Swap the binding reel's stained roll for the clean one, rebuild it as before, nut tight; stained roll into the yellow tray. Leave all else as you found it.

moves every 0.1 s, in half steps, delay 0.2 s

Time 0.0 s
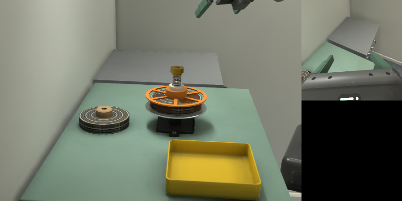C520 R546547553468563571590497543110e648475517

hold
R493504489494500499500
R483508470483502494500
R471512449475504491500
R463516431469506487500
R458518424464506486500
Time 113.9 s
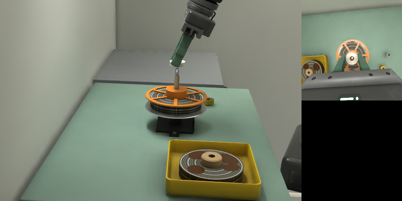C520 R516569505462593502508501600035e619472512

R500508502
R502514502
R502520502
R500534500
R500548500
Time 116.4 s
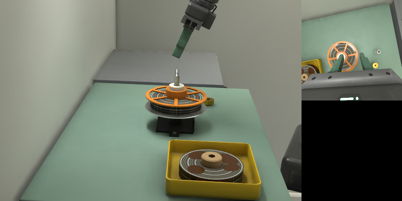C520 R518567520463592507522501598047e623472513

R516552597500532500500
R515568583502528500500
R510582561502516500500
R508586539502506500500
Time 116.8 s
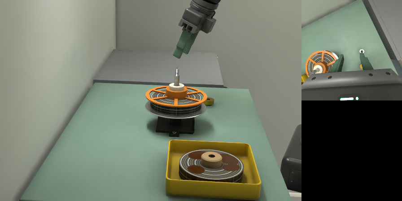C520 R522576545466593517547501588047e614472513

R504574520
R503554508
R502528502
R502508500
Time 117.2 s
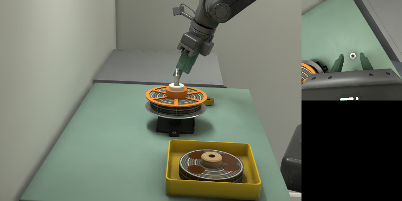C520 R524592552467593519552501585047e603473515

hold
hold
R500526500500500500493
R500550500
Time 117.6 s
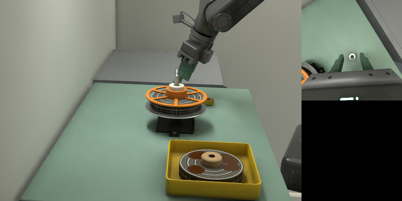C520 R524595553467592520552500586047e600474516

R500552500
R502540498
R502522498
hold
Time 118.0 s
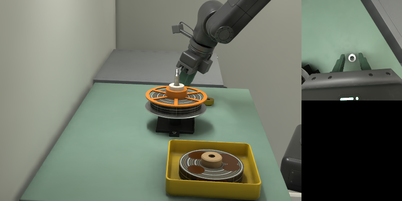C520 R524604553467593520552500585040e592476518

R502500500
hold
hold
hold
R500498500500498500476
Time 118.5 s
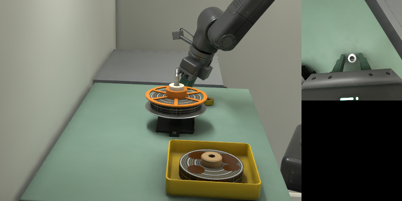C520 R524607553467592520552500586040e589477518

hold
hold
R502500500
hold
hold
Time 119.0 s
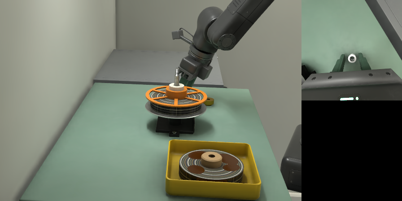C520 R524607553467592519551500586030e589477518

R502494500
R502486502
R500462502
R500430500
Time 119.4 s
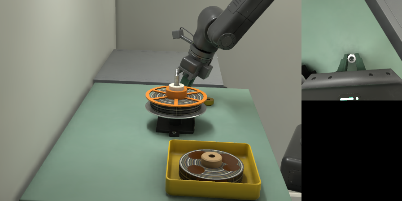C520 R524606553467592519551500586021e590476518

R500408496
R501398494
R499396486
R495400472
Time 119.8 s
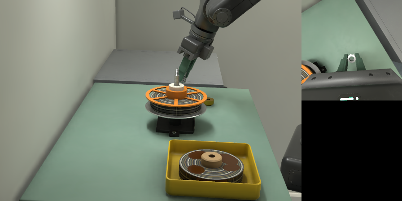C520 R524590552467592519551500586021e603473516

R493412454500494500500
R489430437500482500500
R488450419500472500500
R484466405498468500500
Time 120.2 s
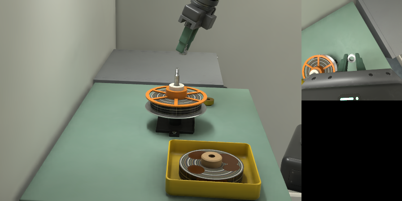C520 R522568542466592518546500589021e622472513

R483482397498468500500
R483494395498468500500
R484502401498470500500
R485510411498474500500
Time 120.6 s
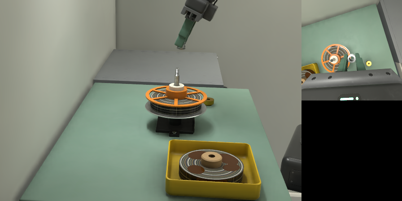C520 R519563523463592510526500597021e625472513

R489518433500480500500
R494528460500488500500
R498526482
R499512494498498500500
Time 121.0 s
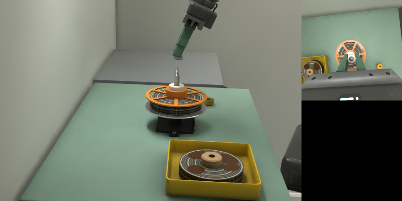C520 R517566506462592503508500600021e621472512

hold
hold
hold
R500504502
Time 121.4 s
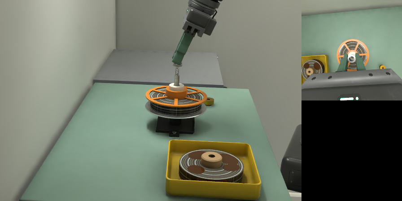C520 R516568505462592502508501600021e620472512

R500510502
R500514500
R500520500
R500532502
R500540502
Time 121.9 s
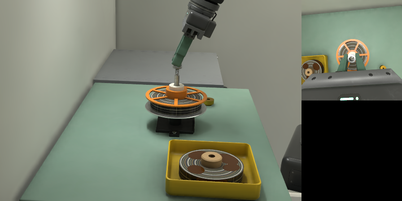C520 R516570505462592502508501600021e618472512

R502540500
R502534500
R500520500
hold
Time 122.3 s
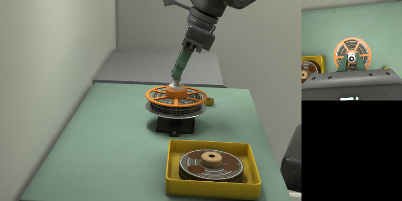C520 R516579505462593502508500600021e613472510

hold
R502500502500500500529
hold
R500500500
hold
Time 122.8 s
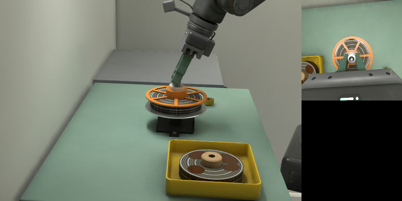C520 R516580505462592503507500600021e613472510

R500500500
hold
R500484502
R500456502
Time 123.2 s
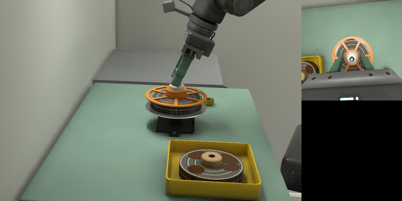C520 R516580505462592503508500600050e613472510

R504438504
R509440511
R514456523498504496500
R522476534497510488500
